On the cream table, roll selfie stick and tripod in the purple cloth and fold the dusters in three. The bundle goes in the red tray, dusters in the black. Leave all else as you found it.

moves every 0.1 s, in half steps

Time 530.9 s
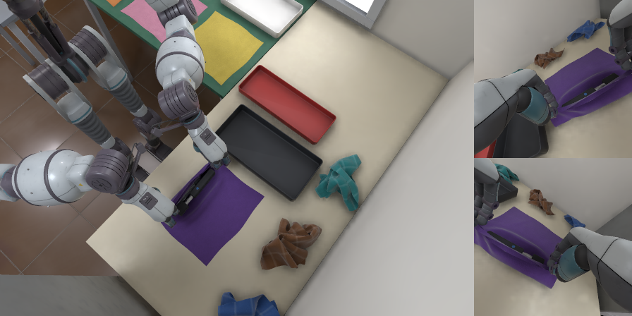C570 R443745298500600500577500436000t521557650i531567654m506566652e309718316 L476746338500600500423500564000t521447651i529431654m506433652e445724466

R509504490 L510504492
R506504494 L506502494
L503502497
R502500499
hold
hold
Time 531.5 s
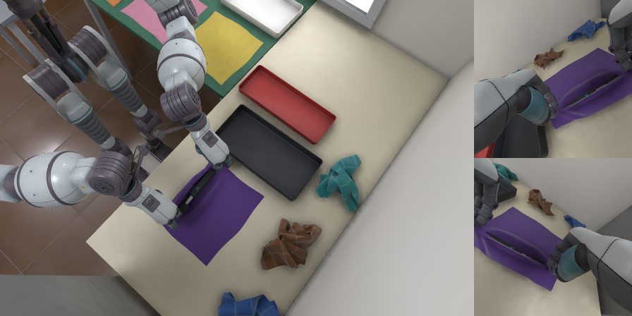C570 R445745297500600500577500436000t521557650i531567654m506566652e311718315 L478747337500600500423500564000t521447651i529431654m506433652e445724465

hold
R502502499 L502500499
R503502497 L505502496
R506504494 L508504493
R510506492 L510506492
R512508492 L510506492
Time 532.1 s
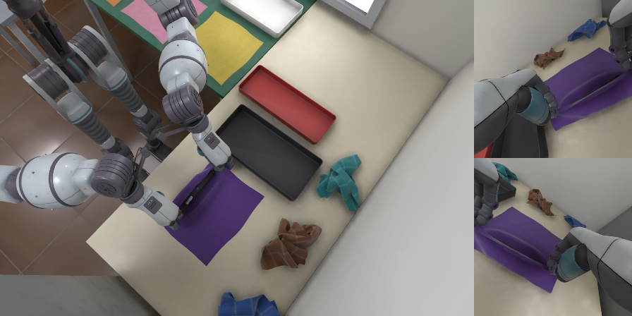C570 R446746295500600500577500436000t521557650i531567654m506566652e312718315 L480748336500600500423500564000t521447651i529431654m506433652e446724464

R512506492 L510506492
R509506490 L509506490
R509506490 L511506490
R510508492 L510508492
R510506492 L510508492
